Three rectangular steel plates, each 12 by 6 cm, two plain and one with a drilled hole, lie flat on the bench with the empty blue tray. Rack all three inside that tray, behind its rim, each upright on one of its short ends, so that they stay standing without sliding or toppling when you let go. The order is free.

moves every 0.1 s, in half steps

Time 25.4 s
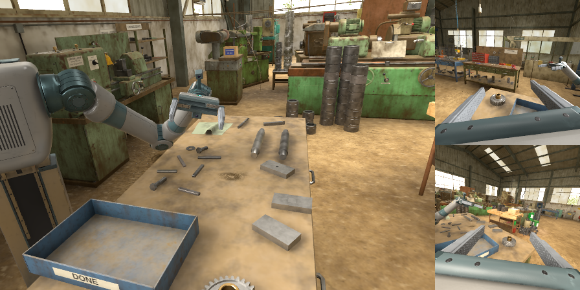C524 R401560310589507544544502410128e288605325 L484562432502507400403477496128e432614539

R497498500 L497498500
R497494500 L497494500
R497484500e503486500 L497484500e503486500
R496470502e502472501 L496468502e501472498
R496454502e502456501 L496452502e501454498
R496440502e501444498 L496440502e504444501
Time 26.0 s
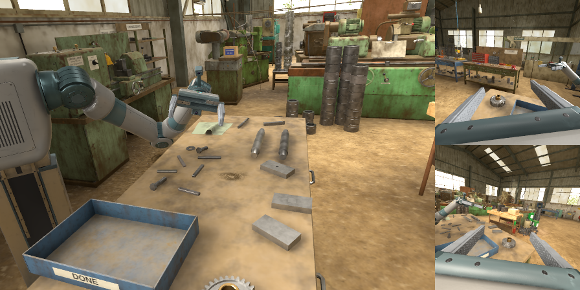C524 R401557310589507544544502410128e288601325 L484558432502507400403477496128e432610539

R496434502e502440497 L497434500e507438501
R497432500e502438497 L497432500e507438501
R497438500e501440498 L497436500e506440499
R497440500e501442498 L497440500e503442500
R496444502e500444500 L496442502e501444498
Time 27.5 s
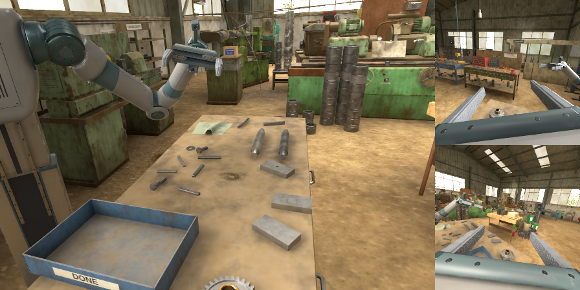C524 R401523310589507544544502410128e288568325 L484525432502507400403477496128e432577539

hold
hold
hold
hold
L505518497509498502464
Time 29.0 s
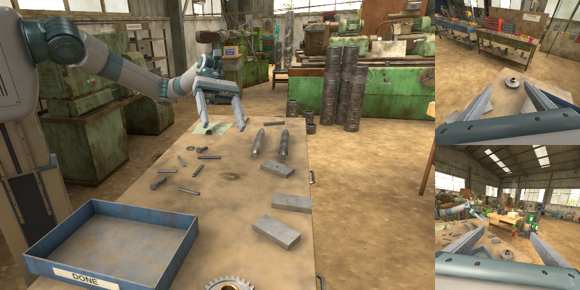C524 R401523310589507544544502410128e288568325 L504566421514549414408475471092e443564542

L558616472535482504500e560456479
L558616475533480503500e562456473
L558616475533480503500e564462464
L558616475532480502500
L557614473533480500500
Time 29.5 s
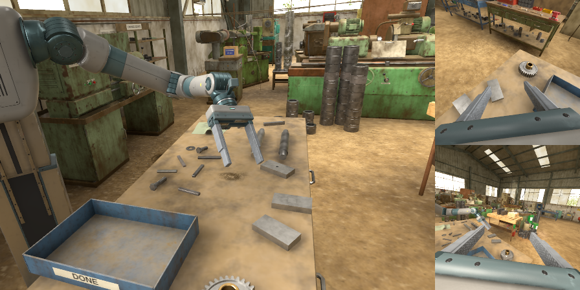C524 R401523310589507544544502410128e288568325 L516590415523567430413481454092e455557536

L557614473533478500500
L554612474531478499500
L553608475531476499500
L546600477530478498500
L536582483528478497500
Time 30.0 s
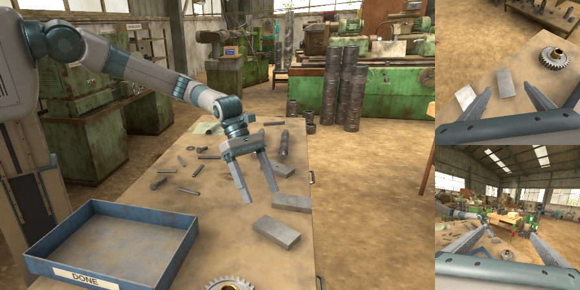C524 R401523310589507544544502410128e288568325 L527614410532581450421493439092e466557521

L524564486525480497500
L512536491517486498500
L504516495
hold
hold
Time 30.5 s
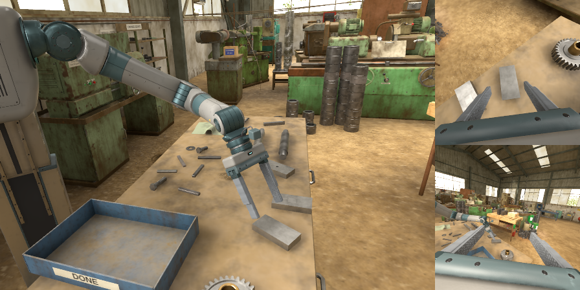C524 R401523310589507544544502410128e288568325 L530620409536585461426500433092e467562511

hold
hold
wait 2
L495494503
hold
hold
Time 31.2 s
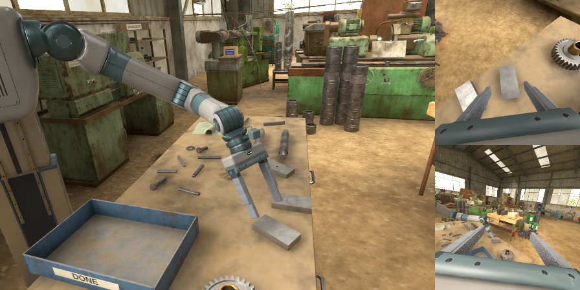C524 R401523310589507544544502410128e288568325 L530620409536585461426500432092e467562512

hold
L497496500
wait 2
L503510490
L508524481
L511538473500498500500
L514542473
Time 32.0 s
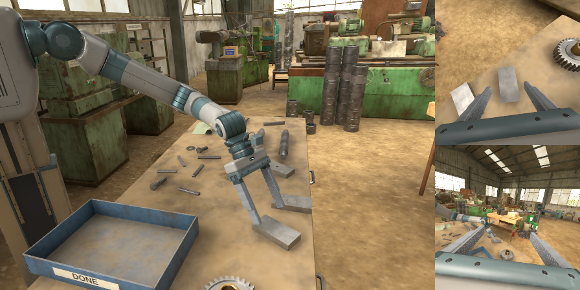C524 R401523310589507544544502410128e288568325 L531624406536585461427500432092e467564508

L514546476
L516544477
L512540481
L511532486
L505520491
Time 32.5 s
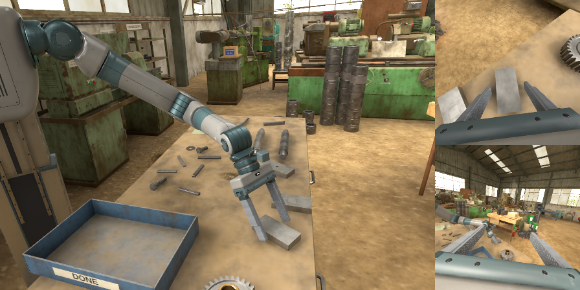C524 R401523310589507544544502410128e288568325 L535633401536585461427500432092e466570501

hold
hold
hold
L497496500501500498460
L497496500501500498460
L497496500500500500460
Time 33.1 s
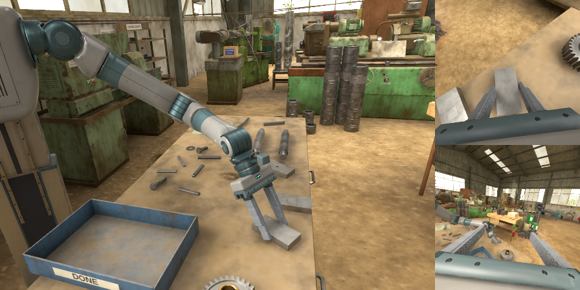C524 R401523310589507544544502410128e288568325 L535634401537585462427501432059e466571500

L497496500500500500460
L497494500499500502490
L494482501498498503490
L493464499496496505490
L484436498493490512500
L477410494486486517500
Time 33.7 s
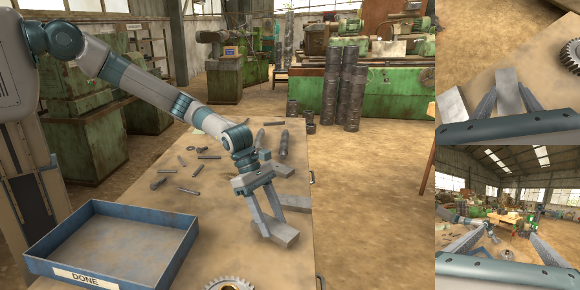C524 R401523310589507544544502410128e288568325 L534630401533586461429496430060e466570500

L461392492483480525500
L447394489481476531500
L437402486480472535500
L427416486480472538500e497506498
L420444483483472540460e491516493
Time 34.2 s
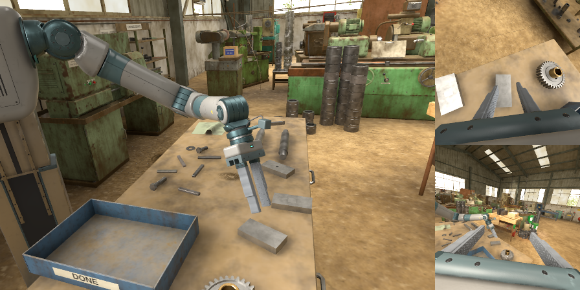C524 R400523310589507544544502410128e287568325 L522611398521586455446472421050e468566503

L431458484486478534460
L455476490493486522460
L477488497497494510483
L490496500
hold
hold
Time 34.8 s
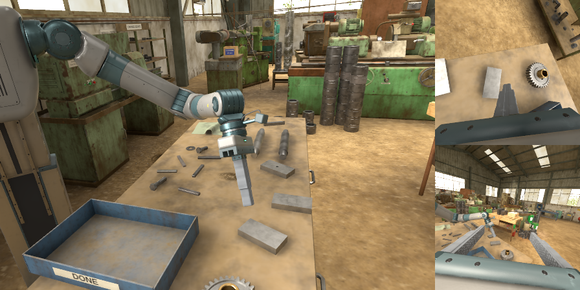C524 R401523310589507544544502410128e288568325 L515608396514587452457462418000e467568503

L499508507503504492540
L501518511508508483540
L504528518511512476540
L502530520514514473540
L504530521515514471540
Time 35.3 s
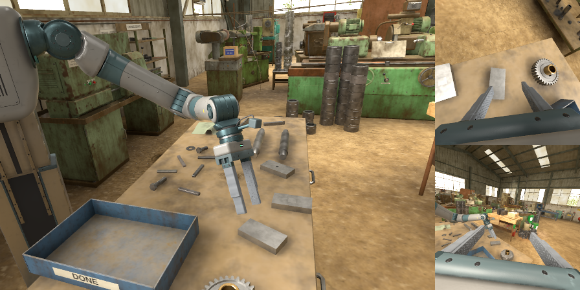C524 R401523310589507544544502410128e288568325 L516612399522587457448473419090e466568505

L505530519515514471513
L506530518515514471500
L508530516515514471500
L509530512517514472500
L508528506515512474500
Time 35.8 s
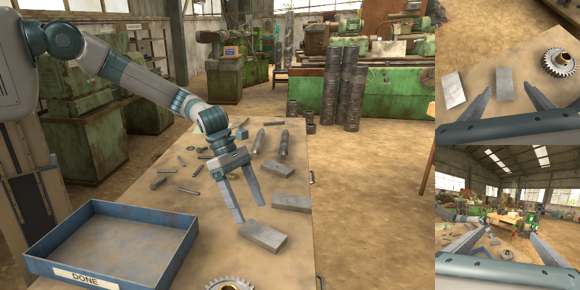C524 R401523310589507544544502410128e288568325 L518618402534586463437491422092e465568507

L506520502511508483500
hold
hold
hold
hold
L508518496
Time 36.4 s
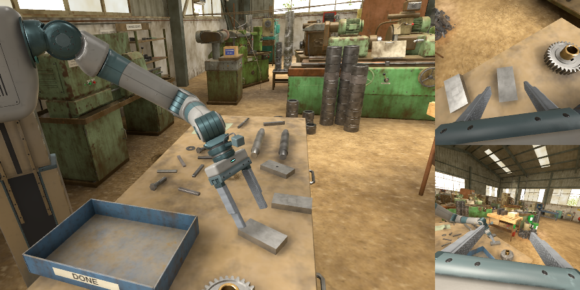C524 R401523310589507544544502410128e288568325 L519621402539585465434500425092e465569506

L519540489
L525558484501502498500
L525560481
L520550485
L514536488
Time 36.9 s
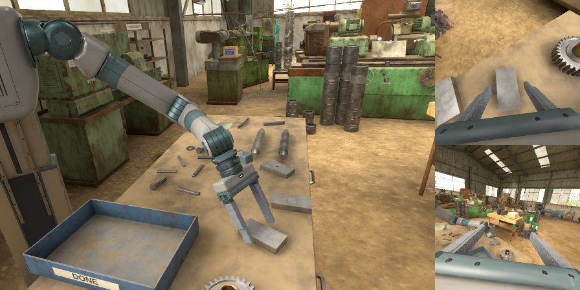C524 R401523310589507544544502410128e288568325 L524633399539585466434500425092e464573501

L508522493
L502508497498500499500
hold
hold
hold
L497496500500500500460
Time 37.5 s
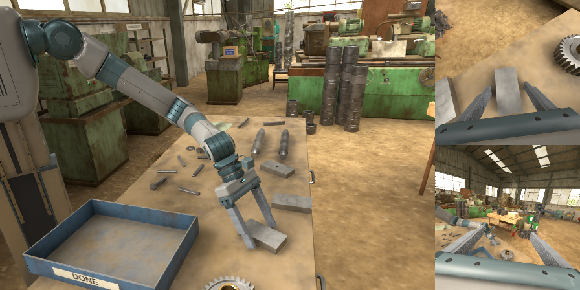C524 R401523310589507544544502410128e288568325 L525635398540585465434500425092e463574499

L497496500500500500460
L497496500500500500460
L497496500500500500460
L497494500500500500490
L497482500499498502490
L494464501496496505490
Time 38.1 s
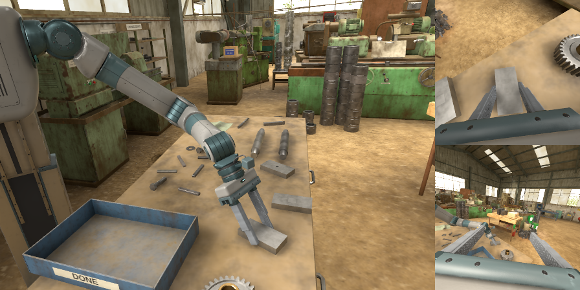C524 R401523310589507544544502410128e288568325 L525635398539585465434500425060e463574499

L487438497491492511500
L479414494486486517500
L465398493481480524500
L455400493479476530500
L445406489478474534500
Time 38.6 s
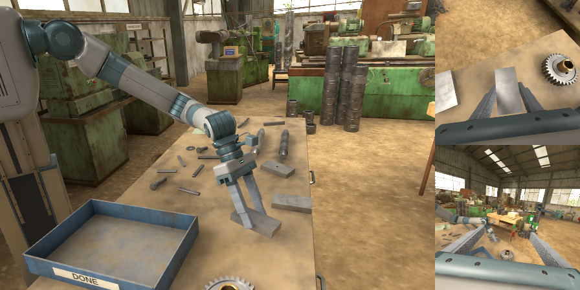C524 R401523310589507544544502410128e287568325 L519620397530587461445482418060e465571501

L437416486479474537500
L430424483479474537500
L425430482480474538500
L418436481483474538500
L416440480483472538500
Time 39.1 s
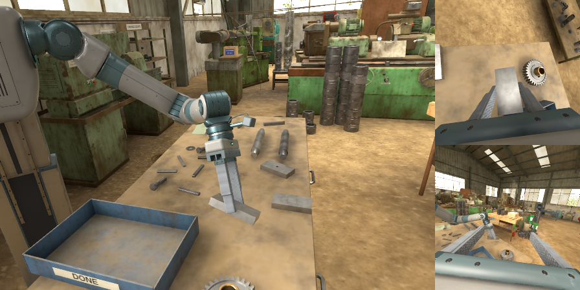C524 R401523310589507544544502410128e288568325 L507608394515588455466462414060e465572500

L412446479485472539500e480534477
L409454479485472539500e474538475
L406458480486474540500e473540473
L405462479488474541500e471538475
L403468477488474541500e471538475
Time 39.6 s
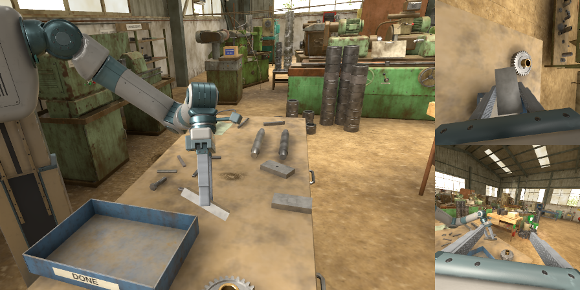C524 R401523310589507544544502410128e288568325 L487600389499585448499448415060e460579496

L403472477489474543500
L402476479489476543500
L402480479491476544500
L401484480494476543500
L401490480494476543500
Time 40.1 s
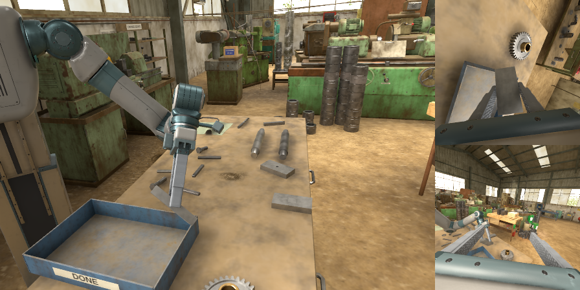C524 R401523310589507544544502410128e288568325 L468598385483580442530448420060e452587492

L402494479495478545500
L404498480495478545500
L406502480497478546500e435550472
L406508480498478544500
L408516481500480546500
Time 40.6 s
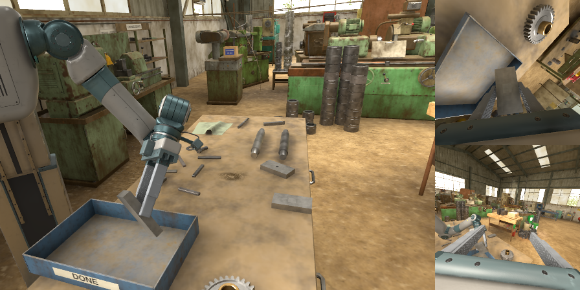C524 R401523310589507544544502410128e288568325 L449600380469571437557461428060e440597488

L411524481500482546500
L417532483501482547500
L424540483501482547500
L434552486503482548500
L446560488504484547500
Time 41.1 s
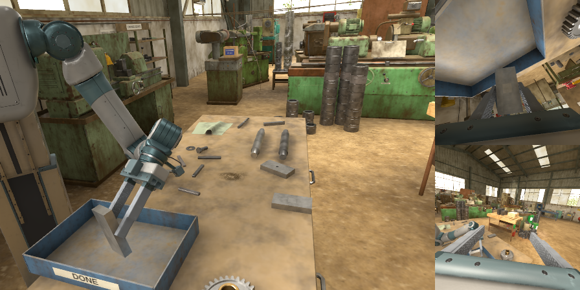C524 R401523310589507544544502410128e288568325 L435608376457561433574481435060e424605486

L462558490503486541500
L475550493502490532500
L487530497502494520500
L494512501500496510500
hold
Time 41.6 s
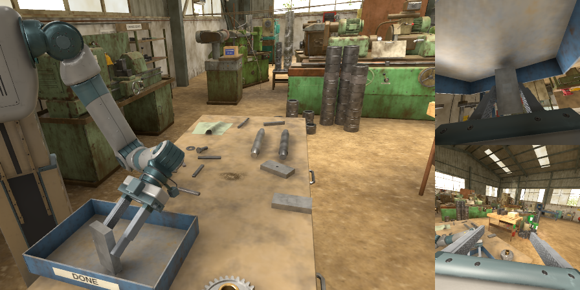C524 R401523310589507544544502410128e288568325 L430618374450553432581500441060e415609486

hold
hold
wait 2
L498502503
L498510503
L498516503
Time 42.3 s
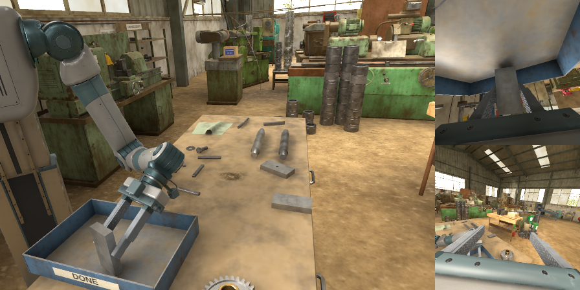C524 R401523310589507544544502410128e288568325 L430619375450553431581500441060e414609486

L498514503498500503500
hold
hold
hold
L500498503
L500500503
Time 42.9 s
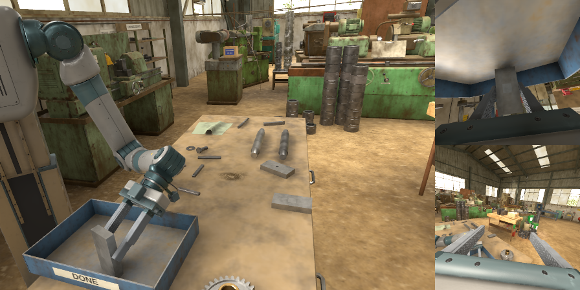C524 R401523310589507544544502410128e288568325 L430621375450552431581500441060e413609486

hold
L499502502
hold
hold
L499506502503500500532
hold
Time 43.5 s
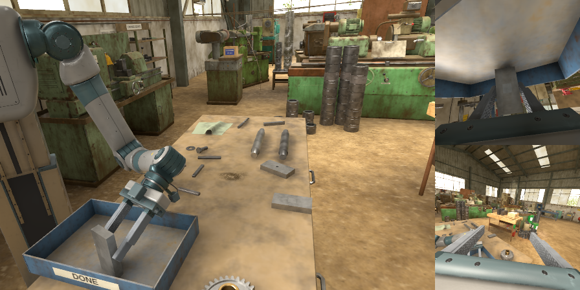C524 R401523310589507544544502410128e288568325 L430622375450552431581500441077e414609486

hold
hold
hold
hold
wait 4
L507480513e506498499
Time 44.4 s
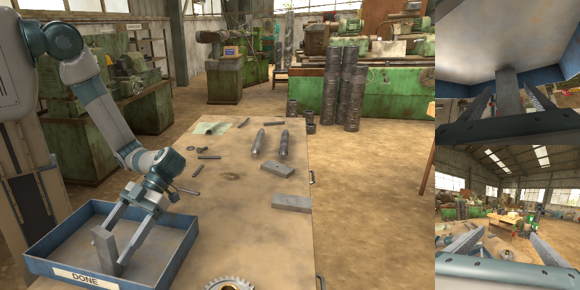C524 R401523310589507544544502410128e288568325 L430622375450553431581500441092e414609486

L517460526498500499500e518494506
L535436543500502490500e536486518
L546420554499504479500
L557412560500508467500
L565410564501510460500
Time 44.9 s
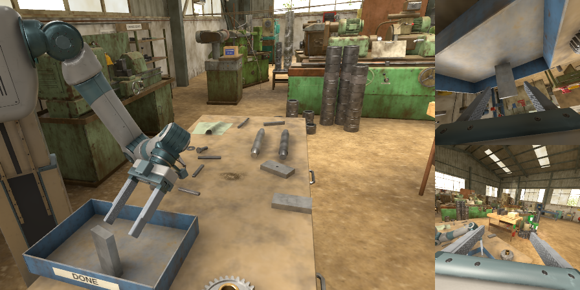C524 R401523310589507544544502410128e288568325 L438609384455558432579491439092e421606491

L570412563502512456500
L576414562502514453500
L583418560502514453500e595442529
L588424559504516452500e595434531
L595432560504516452500e603412553
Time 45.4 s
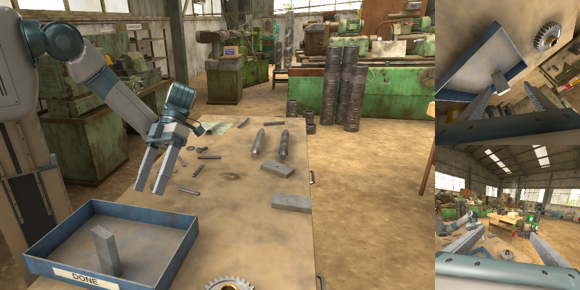C524 R401523310589507544544502410128e288568325 L455592396471572437566468432092e440595498

L601438559506516454500e600402561
L607448561507516455500e587406558
L611456559507518455500e568418543
L614466559510518455500e553430536
L618476557510518455500
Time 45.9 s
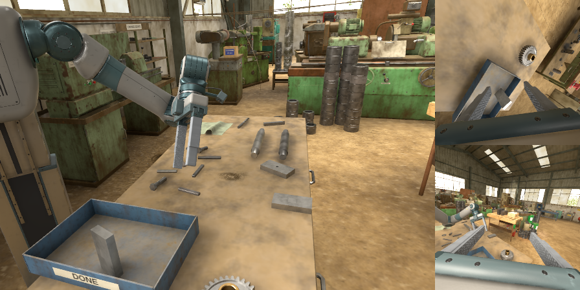C524 R401523310589507544544502410128e288568325 L477583408488582444543454423092e456577510

L621488557512518453500
L624500557513518454500
L624510557513518454500
L622518555515518456500
L619530553517518455500
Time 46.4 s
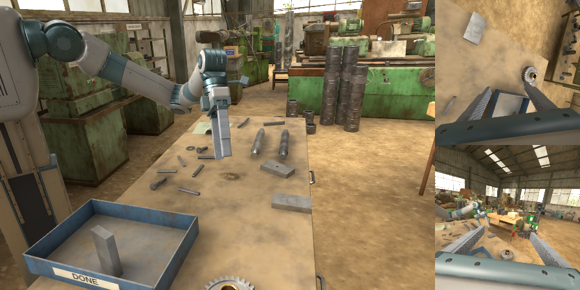C524 R401523310589507544544502410128e288568325 L503585419508587452517451414092e461567517

L618538550519520456500
L615550548519520456500
L611558547521520458500
L605570544524518460500
L599576542527518460500
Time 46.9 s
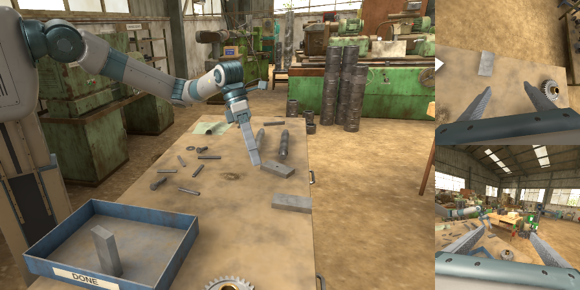C524 R401523310589507544544502410128e288568325 L527596429527589462492463407092e462562521

L593586537530518462500
L585590534531520464500
L577592528533520465500
L565590524532520466500
L550578514529516469500
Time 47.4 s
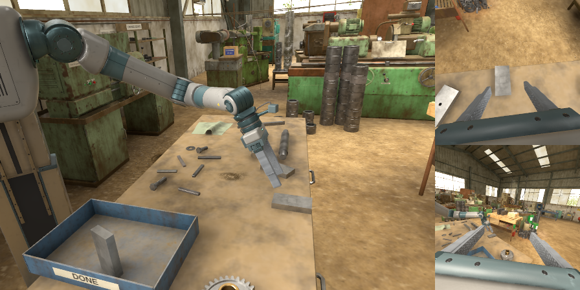C524 R401523310589507544544502410128e288568325 L544615435544587477472489405092e464560520

L534562509524514476500
L517536501515508484500
L506516499
hold
hold
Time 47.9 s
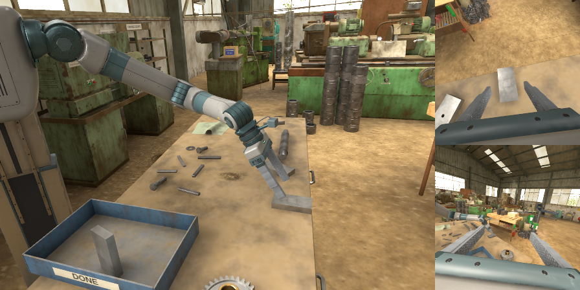C524 R401523310589507544544502410128e288568325 L547621436550585482467500406092e464562517

hold
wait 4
L507518495
L518540494
L526558490
L529560489
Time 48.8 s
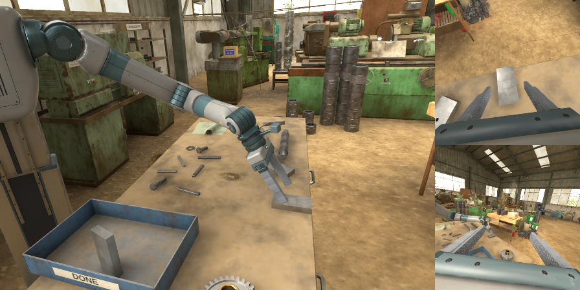C524 R401523310589507544544502410128e288568325 L549625435550585482467500406092e464565514

L523550490
L518538494
L508522496
hold
hold
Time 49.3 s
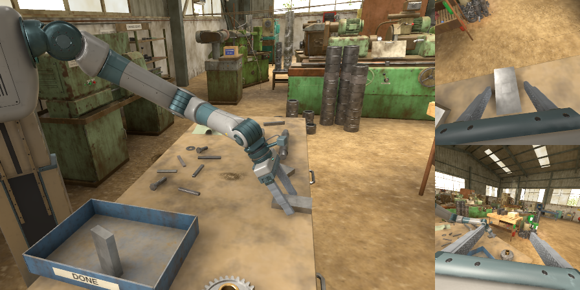C524 R401523310589507544544502410128e288568325 L554634433550585482467500406092e464568509

hold
L499496502501500498460
L499496502501500498460
L497496500500500500460
L497496500498500499490
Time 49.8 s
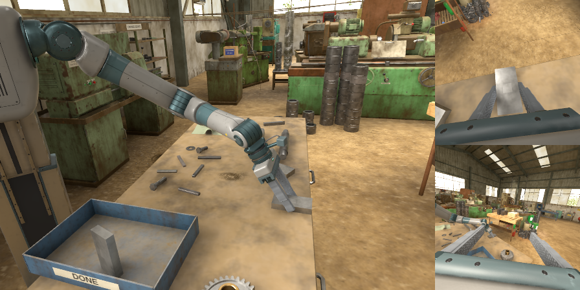C524 R401523310589507544544502410128e288568325 L554635433551584483467501406060e464569509

L497494500498500499490
L496482499496500502490
L491464498495498503500
L482438494487494510500
L471412488480490515500
L452392480474484520500
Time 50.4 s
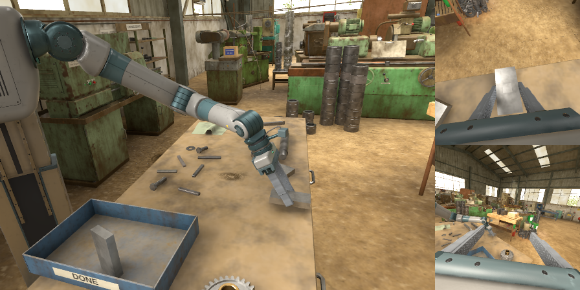C524 R401523310589507544544502410128e288568325 L551627432545587478471491405060e465566511

L433394472470482525500e498490519
L418402466469480526500e492502514
L407418463469480529500e485514509
L401430460470480532500e483518505
L395438458471480533500e482524501
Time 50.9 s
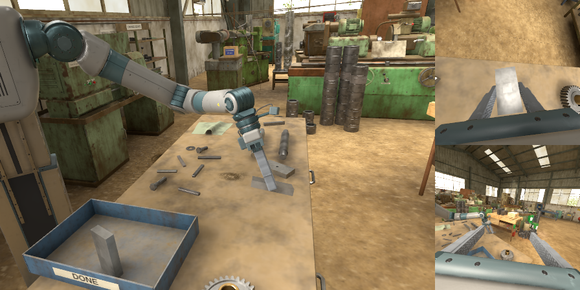C524 R401523310589507544544502410128e287568325 L534612425530589466489468406060e463566515

L391446457473480535500e481528495
L388452455474480536500e480530490
L385456455477480538500
L385460455479480540500
L385464455481480541500
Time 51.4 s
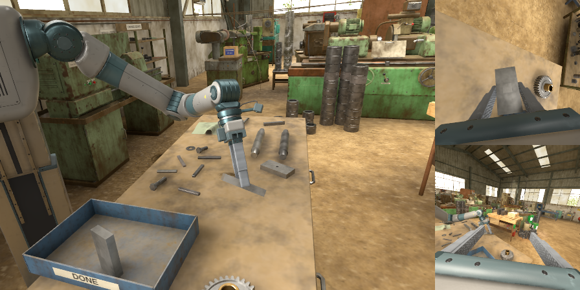C524 R401523310589507544544502410128e288568325 L512605416512588455513454412060e458572514

L385470455482480542500
L382474456482482542500
L382476456485482542500
L382478456487482543500
L381480454487482543500
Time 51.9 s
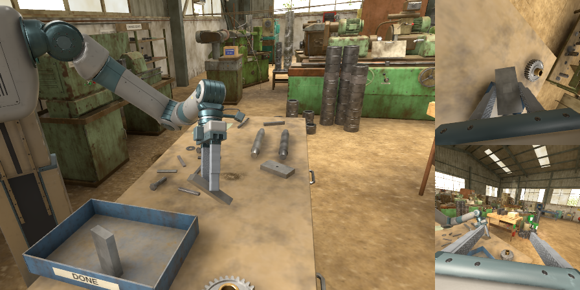C524 R401523310589507544544502410128e288568325 L488602407493584447538453420060e453580509

L381482454488482544500e458554462
L382488456488482544500e453556460
L382492456490482545500e450556460
L384496457491484547500
L384502457491484547500
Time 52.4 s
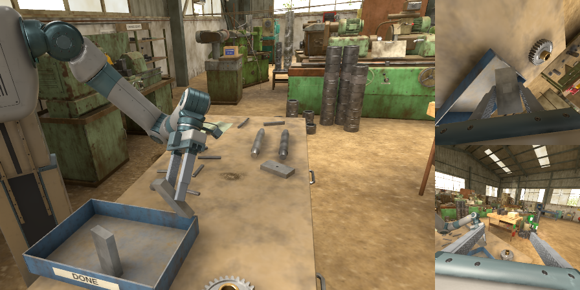C524 R401523310589507544544502410128e288568325 L467602398477577440560463429060e443591502

L385506458494486546500
L388518458494486546500
L394526460496486548500
L406542464496486548500
L421552471497488546500e417544476
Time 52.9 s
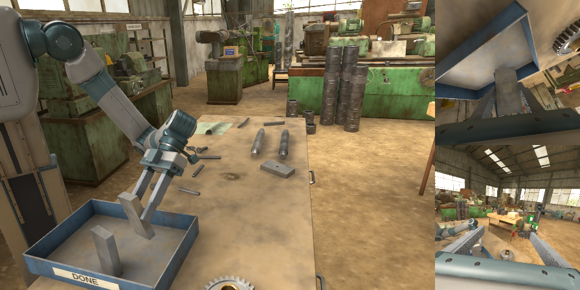C524 R401523310589507544544502410128e288568325 L445608389460564435576483437060e429601497

L446556481498490542500
L466548488498492534500
L484530495
hold
L496498502
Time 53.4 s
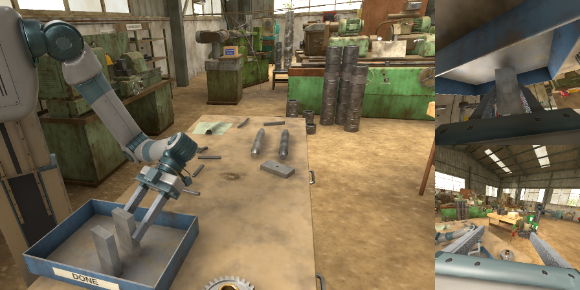C524 R401523310589507544544502410128e288568325 L438618386451554432581500441060e419606495

hold
hold
hold
L499504502498500503500
L499516502
L499522502495500503500
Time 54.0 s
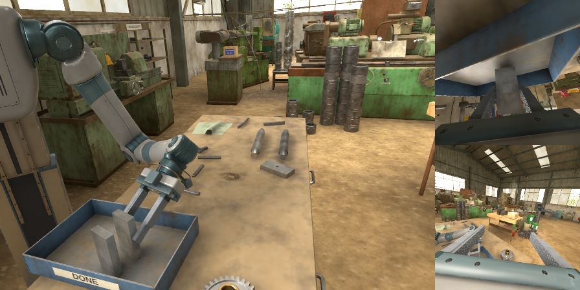C524 R401523310589507544544502410128e288568325 L438620386450554432581500441060e419606495

L498516503
L498506503
hold
L498500503
hold
L498500503500502500500
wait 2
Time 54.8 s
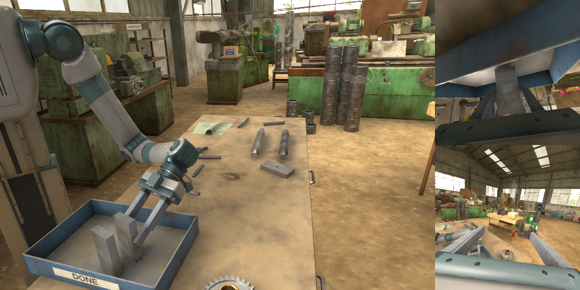C524 R401523310589507544544502410128e288568325 L438621386450552431581500441060e417606495

L496504502500500500532
hold
hold
hold
hold
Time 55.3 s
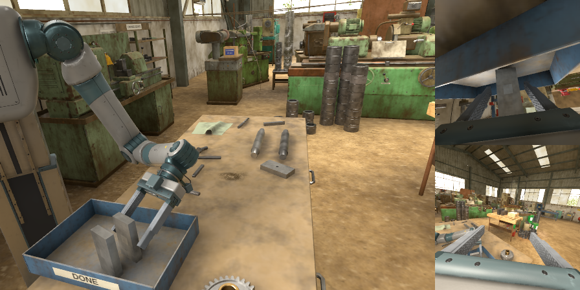C524 R401523310589507544544502410128e288568325 L438622386450552431581500441092e417606495

hold
hold
hold
L502498501
hold
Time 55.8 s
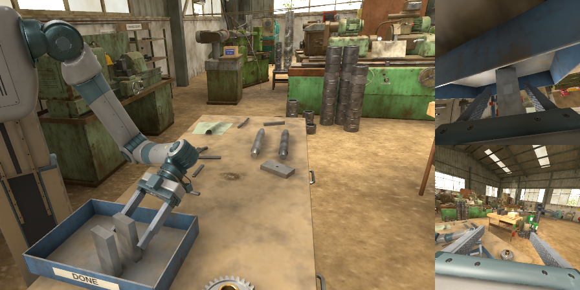C524 R401523310589507544544502410128e288568325 L438622386450552431581500441092e417606495

hold
hold
hold
L510484516
L521468532500502497500
L540454552500504490500
